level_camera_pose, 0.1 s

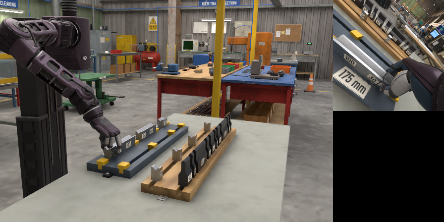R -175 353 957, -1 100 1, 92 1 -38, 21, tips 14 22 104, 21 55 106, 5 55 105, -8 35 47, -18 35 43. Base. Camera 404, 0 22 98, 100 -2 0
R456588489499600501592501462021t500500500i500500500m500500500r500500500l500500500 B500500500

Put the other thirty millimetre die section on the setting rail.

R456589490499600501592501462006t503523492i498486495m499491496
